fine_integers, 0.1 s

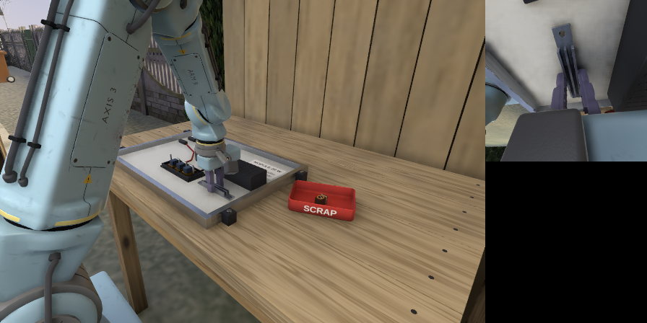R 437 141 15, 0 0 -100, 100 1 0, 17. Camera 66 -336 344, 64 65 -40, 71 -70 0
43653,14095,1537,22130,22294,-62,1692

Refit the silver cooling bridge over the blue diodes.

43684,14190,3137,22146,22276,-62,740
